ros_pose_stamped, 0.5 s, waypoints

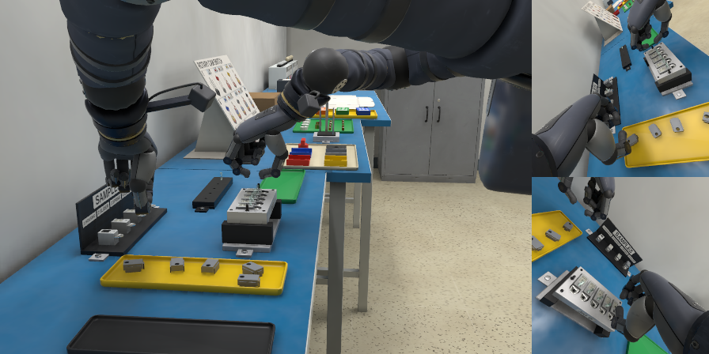R 503 -60 88, 14 -15 -98, 94 34 8, 5, tips 17 32 106, 18 61 107, 7 44 70, -10 40 62, -22 40 55. L 557 167 90, 0 0 -100, -56 83 0, 10, tips 18 -29 107, 17 -65 108, 6 -44 74, -10 -41 66, -21 -39 59. Base. Camera 73 739 331, 44 -86 -26, -89 -45 -1
right_pose: {position: {x: 0.5025, y: -0.0601, z: 0.0877}, orientation: {x: 0.574, y: 0.813, z: -0.021, w: 0.099}}
right_gripper: {position: 0.0052}
right_thumb: {thumb_x: 0.0172, thumb_y: 0.0322, thumb_z: 0.1065}
right_index: {index_x: 0.0180, index_y: 0.0613, index_z: 0.1074}
right_middle: {middle_x: 0.0067, middle_y: 0.0436, middle_z: 0.0701}
right_ring: {ring_x: -0.0098, ring_y: 0.0405, ring_z: 0.0623}
right_little: {little_x: -0.0217, little_y: 0.0397, little_z: 0.0553}
left_pose: {position: {x: 0.5567, y: 0.1672, z: 0.0897}, orientation: {x: -0.294, y: 0.956, z: 0.000, w: 0.000}}
left_gripper: {position: 0.0105}
left_thumb: {thumb_x: 0.0179, thumb_y: -0.0288, thumb_z: 0.1066}
left_index: {index_x: 0.0175, index_y: -0.0649, index_z: 0.1079}
left_middle: {middle_x: 0.0064, middle_y: -0.0436, middle_z: 0.0737}
left_ring: {ring_x: -0.0098, ring_y: -0.0407, ring_z: 0.0659}
left_little: {little_x: -0.0211, little_y: -0.0386, little_z: 0.0594}
base: {forward: 0.0000, left: 0.0000, turn_left: 0.000}

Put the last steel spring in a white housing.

right_pose: {position: {x: 0.6405, y: -0.2057, z: 0.0784}, orientation: {x: 0.555, y: 0.824, z: -0.051, w: 0.101}}
right_gripper: {position: 0.0053}
right_thumb: {thumb_x: 0.0172, thumb_y: 0.0323, thumb_z: 0.1065}
right_index: {index_x: 0.0180, index_y: 0.0620, index_z: 0.1083}
right_middle: {middle_x: 0.0066, middle_y: 0.0435, middle_z: 0.0740}
right_ring: {ring_x: -0.0097, ring_y: 0.0406, ring_z: 0.0663}
right_little: {little_x: -0.0212, little_y: 0.0392, little_z: 0.0589}
left_pose: {position: {x: 0.5569, y: 0.1667, z: 0.0895}, orientation: {x: -0.294, y: 0.956, z: 0.000, w: 0.000}}
left_gripper: {position: 0.0106}
left_thumb: {thumb_x: 0.0179, thumb_y: -0.0287, thumb_z: 0.1069}
left_index: {index_x: 0.0174, index_y: -0.0646, index_z: 0.1078}
left_middle: {middle_x: 0.0064, middle_y: -0.0441, middle_z: 0.0731}
left_ring: {ring_x: -0.0099, ring_y: -0.0407, ring_z: 0.0661}
left_little: {little_x: -0.0208, little_y: -0.0386, little_z: 0.0594}
